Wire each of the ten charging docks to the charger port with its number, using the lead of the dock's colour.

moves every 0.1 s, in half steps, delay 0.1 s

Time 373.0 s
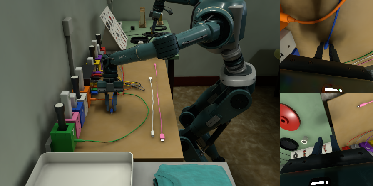C525 R522618725479598502490500400026e601577755 L470659532501594466600500503020e526578511

hold
L500506500500500500480
hold
hold
hold
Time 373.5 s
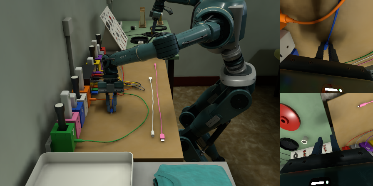C525 R522618725479598502490500400026e601577755 L470659532501594466600500503012e526578511

L498502499
L498484499
L498464499501502502500
L499450498500506500500
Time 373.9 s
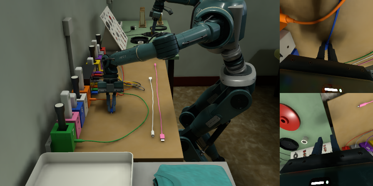C525 R522618725479598502490500400026e601577755 L470657532501594466600500503011e527578510

L501450498500512500500
L501454496500524500500
L500454494500534500500
L500454494500538500500
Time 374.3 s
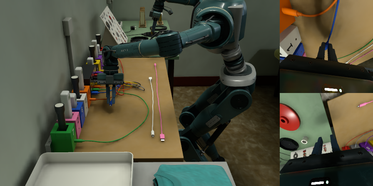C525 R522618725479598502490500400026e601577755 L470647531496594466600500490011e531575506

L502456491500540500500
L502458485500540500500
L503460481498538499500
L504464474498538501500
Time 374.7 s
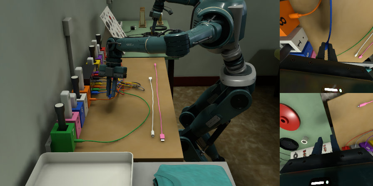C525 R522618725479598502490500400026e601577755 L470636528486594469591500459011e538574501

L504472468500540500500
L500482461500540500500
L497492457500540500500
L495500456500538500500
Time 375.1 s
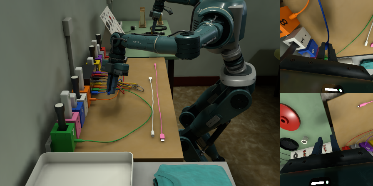C525 R522618725479598502490500400026e601577755 L470632521477594475575500434011e547575496

L491504457500538500500
L482510463498540501500
L473514468498540501500
L467520476500540500500
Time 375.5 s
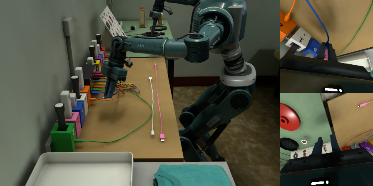C525 R522618725479598502490500400026e601577755 L467634513471594482554500416011e552576494

L464522483500540500500
L466528490498540501500
L469532494498540501500
L472536495500540500500
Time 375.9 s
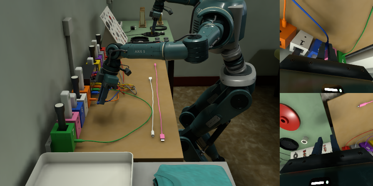C525 R522618725479598502490500400026e601577755 L460640510467594490528500404011e549577495

L475538498500540500500
Re501500502 L477540500500534500500e478496510
L479538499500528500500
L481536499500518500500
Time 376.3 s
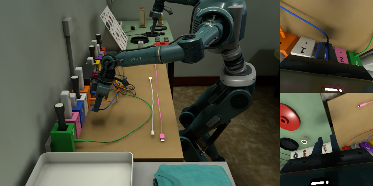C525 R522617725479598502490500400026e601577755 L455647510466594498505500400011e545576497

L485536500
L492520500
L498506499
hold
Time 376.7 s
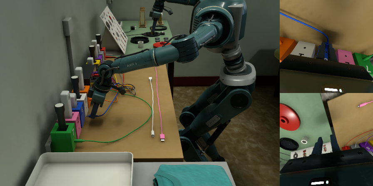C525 R522618725479598502490500400026e601577755 L453653510466594500500500400011e542577499

hold
L500500500
hold
L497500497
L493500489
L488500487
L487500491
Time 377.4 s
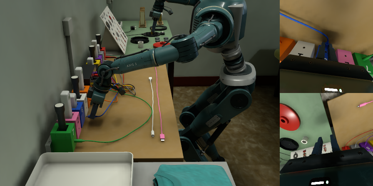C525 R522618725479598502490500400026e601577755 L452653508466594500500500400011e541577499

L487500497
L485500500
L485500500
L484500500
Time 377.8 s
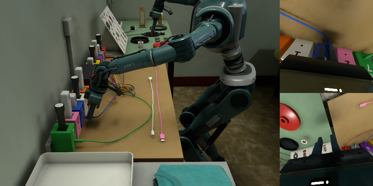C525 R522618725479598502490500400026e601577755 L449653508466594500500500400011e538578501

L484500500
hold
hold
L482500501
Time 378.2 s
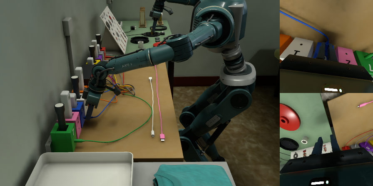C525 R522617725479598502490500400026e601577755 L448653508468595500500500400011e537578502

L476500502
L476500502
hold
hold
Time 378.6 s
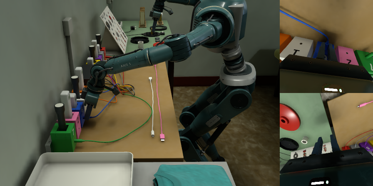C525 R522617725479598502490500400026e601577755 L447653508468595500500500400011e536578503

hold
L490500501
L496500501
L501500502
L502500501
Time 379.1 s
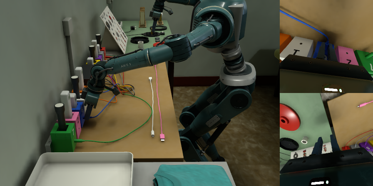C525 R522618725479598502490500400026e601577755 L447653508467594500500500400011e537578502

hold
hold
L503500503500500500515
hold
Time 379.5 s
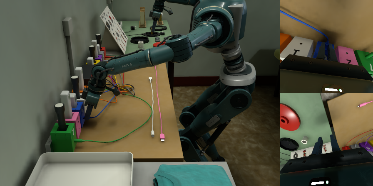C525 R522618725479598502490500400026e601577755 L447653508466594500500500400011e537578502

hold
hold
L502496499
L511474503
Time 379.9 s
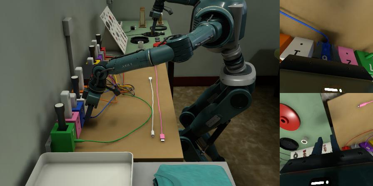C525 R522618725479598502490500400026e601577755 L448653508466594500500500400026e538578501

L521448511500502500500
L534432526500506500500
L545432544500510500500
L552444563500520500500
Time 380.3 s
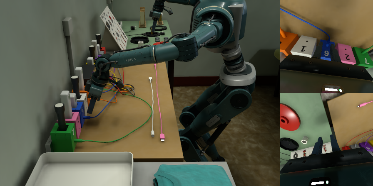C525 R522618725479598502490500400026e601577755 L453642512466594501497500400026e545576497

L553460577500532500500
L554474585500538500500
L553484590499538498500
L551492592499540498500
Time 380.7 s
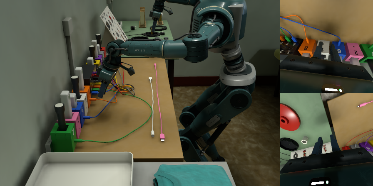C525 R522618725479598502490500400026e601577755 L464634528466594508475500403026e552576494

L549498592500540500500
L549502592500540500500
L549502592502538499500
L550502594501538498500
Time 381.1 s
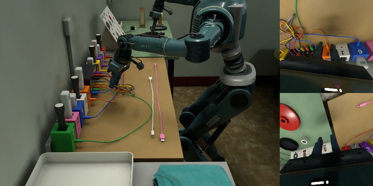C525 R522618725479598502490500400026e601577755 L475633548470594517449499414026e551576494

L550504594499538498500
L549508592500540500500
L547508593500540500500
L547508593500538500500
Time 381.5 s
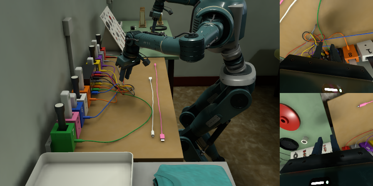C525 R522618725479598502490500400026e600577755 L485634568477594525427500432026e545576497

L547508593500538500500
L549510591502538499500
L549512591502538499500
L549514591500538500500
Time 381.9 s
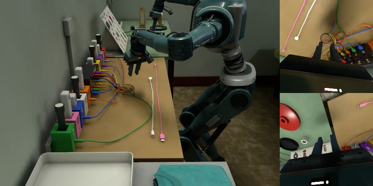C525 R522618725479598502490500400026e600577755 L496636590485594531409500458026e534577504

Re501500502 L549516592500540500500e431454562
L549516591500540500500e430448572
L546516587500538500500e436474573
L547522583499538498500e442500571
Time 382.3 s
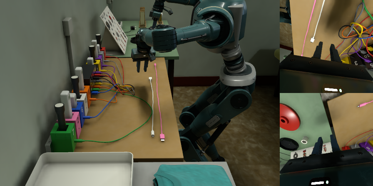C525 R522618725479598502490500400026e600577755 L506639607493594533402499482026e520571518

L542524574500536500500e450506571
L534522559500530500500e462506560
L524520543502522499500
L512512522502512499500
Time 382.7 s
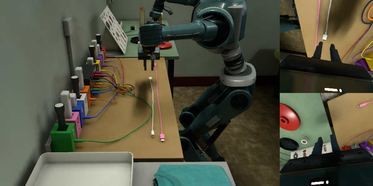C525 R522617725479598502490500400026e600577755 L514645622503594534400500508026e511572531

L504506507
hold
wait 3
L499498498
hold
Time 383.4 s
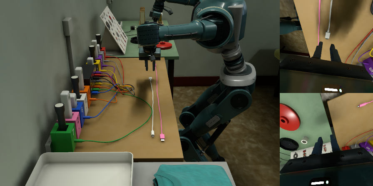C525 R522618725479598502490500400026e600577755 L515645623503594534400500509026e511573532

hold
hold
L499520496500496500500
L498542494500490500500
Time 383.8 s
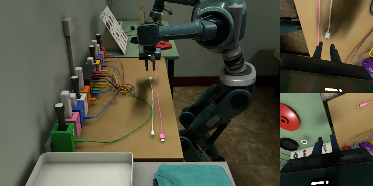C525 R522618725479598502490500400026e600577755 L514648622503594534400500507026e511573532

L500554494500488500500
L501554496500488500500
L501544498
L499532498
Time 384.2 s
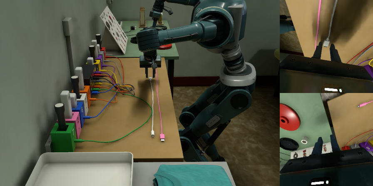C525 R522618725479598502490500400026e600577755 L515658621501594534400500501026e511580532

L500516500
L500506500
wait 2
L500506500500500500474
hold
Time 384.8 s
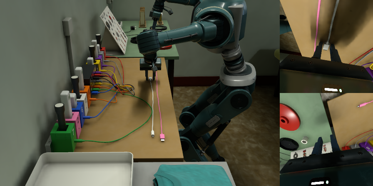C525 R522618725479598502490500400026e600577754 L515659621500594534400500501026e511581532

hold
hold
hold
hold
L498492501
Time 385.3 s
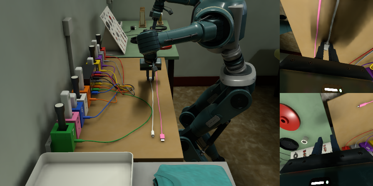C525 R522618725479598502490500400026e600577755 L515659621501594534400500501016e511581532

L498468501
Re501500502 L498438499500496500500e504462491
L499418496500488500500e507450488
L496410493500478500500
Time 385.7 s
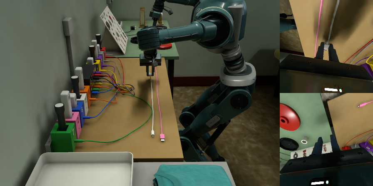C525 R522618725479598502490500400026e600577755 L514648621499594534400500497016e511574530

L494408491500470500500
L490408484500464500500
L486410479500462500500
L479416468500462500500
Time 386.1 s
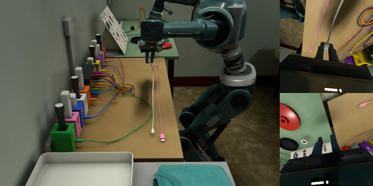C525 R522618725479598502490500400026e600577755 L511626617489594533405500469016e515565525

L470424458500462500500e533466467
L461438446500462500500e538476457
L452454436500462500500e542490454
L448470429500462500500
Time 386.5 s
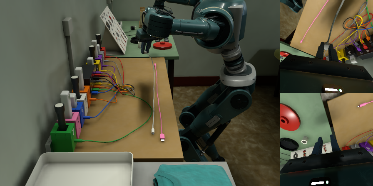C525 R522618725479598502490500400026e600577755 L503614605481594529417500444016e523561516

L443484426500462500500
L441492427500462500500
L439500427500462500500
L436506428500462500500
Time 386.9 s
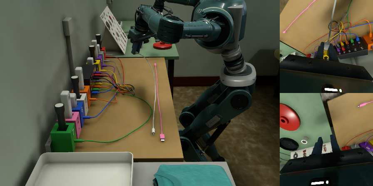C525 R522617725479598502490500400026e600577754 L490612589474594523436501423016e531564508

L434512431498462501500
L430518438498462501500e508508492
L427526445500462500500e500502500
L425532451500462500500
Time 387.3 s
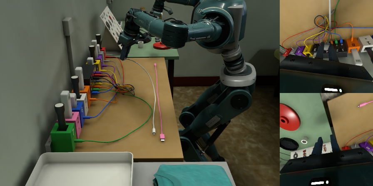C525 R522617725479598502490500400026e600577754 L477616578470594515457500410016e533566505

L425540458500462500500
L427550467500462500500
L433558472501462502500
L441562478501464502500
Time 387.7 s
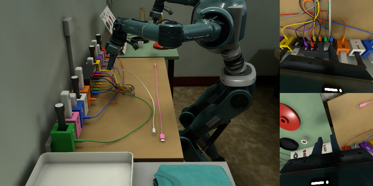C525 R522618725479598502490500400026e600577754 L462626570467594506483500401016e528568509

L448566485500468500500
L461562492500478500500
L474548496
L485530500501498502500e487502514
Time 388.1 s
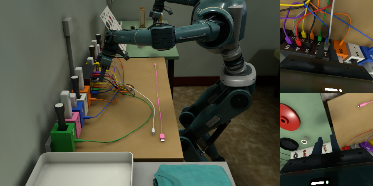C525 R522618725479598502490500400026e600577755 L453639567466594500500500400016e523571514

Le495498505
hold
L502500499
hold
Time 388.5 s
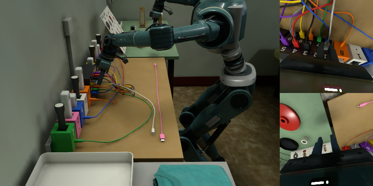C525 R522618725479598502490500400026e600577755 L453640567466594501500500400016e522571515

hold
L495502495
L491504490
L488502493
L487500497
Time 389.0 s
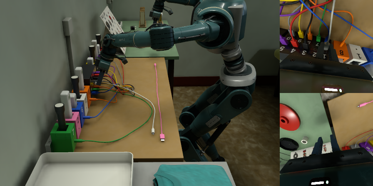C525 R522618725479598502490500400026e600577754 L451641566466594501500500400016e522572515

L485500500
L485500500
L485500500
L484500500
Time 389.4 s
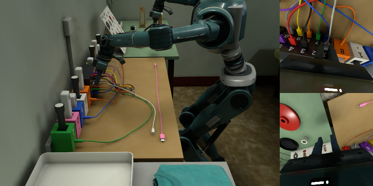C525 R522617725479598502490500400026e600577754 L449641566466594501500501400016e521572516

hold
L485502500
hold
hold
L479502499
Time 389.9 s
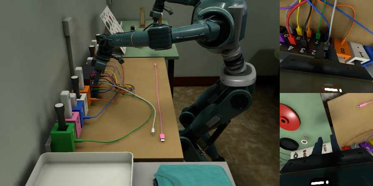C525 R522617725479598502490500400026e600577754 L448641566467594500500500400016e520572517

L473502499
L471502499
hold
hold
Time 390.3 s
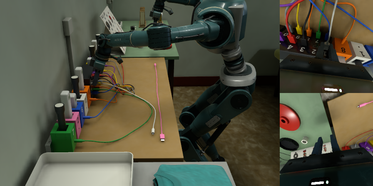C525 R522617725479598502490500400026e600577754 L447641566468595500500500400016e520572518

hold
L489502499
L496502499
L500502500
L502500501
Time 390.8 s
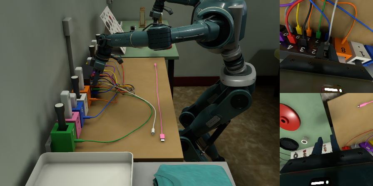C525 R522618725479598502490500400026e600577755 L447641566466594500500500400016e520572517

L502500501
hold
hold
L504500501500500500510
hold
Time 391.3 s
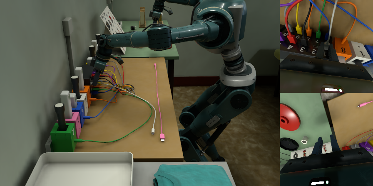C525 R522618725479598502490500400026e600577755 L447641566466594500500500400016e521572517

hold
hold
L503488497
L515462494
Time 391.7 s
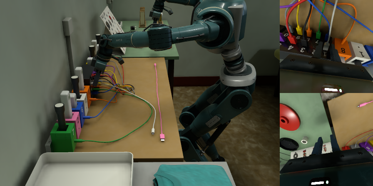C525 R522618725479598502490500400026e600577755 L448641566466594500500500400026e521572516

L529446486500498500500
L541444475500494500500e534480466
L549458460499484498500e543486460
L557476448499472498500e547496459
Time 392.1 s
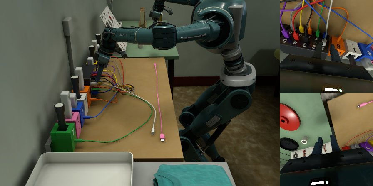C525 R522617725479598502490500400026e600577754 L455630562465594499503500400026e528568509

L558492439500464500500
L555500436500462500500
L553504434500460500500
L553506434499460498500
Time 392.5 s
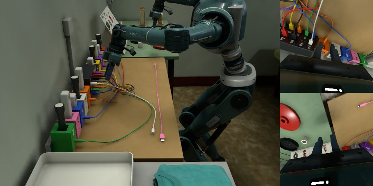C525 R522618725479598502490500400026e600577754 L468628548467594489532501405026e539571501

L552506432499460498500
L552508432500460500500
L552508432500460500500
L552508432500460500500
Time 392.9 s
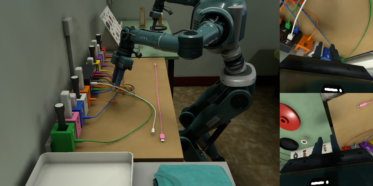C525 R522618725479598502490500400026e600577754 L479630534472594481558501419026e551575494

L552508432500460500500
L552510432499460498500
L552512432499460498500
L551514433500460500500
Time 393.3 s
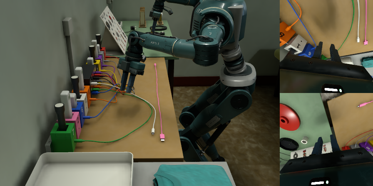C525 R522618725479598502490500400026e600577754 L489631521478594474577500436026e563579491

L551516433500460500500e560520490
L551518435499460498500e554524494
L552522437499460498500
L552524437500460500500
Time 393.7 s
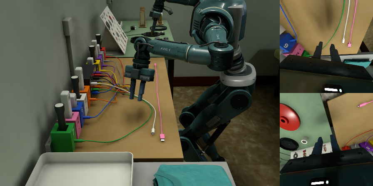C525 R522617725479598502490500400026e600577755 L500635507487594469592500461026e575584489

L550528437500460500500
L548532440500460500500
L543536449500464500500
L533532460500472500500
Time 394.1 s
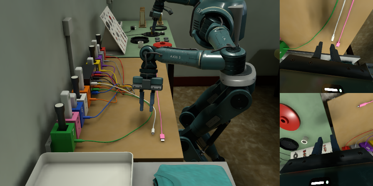C525 R522618725479598502490500400026e600577755 L511642493497594467600500492026e585586489

L521522476499484498500
L510510489
L501502498498498501500
L500500500
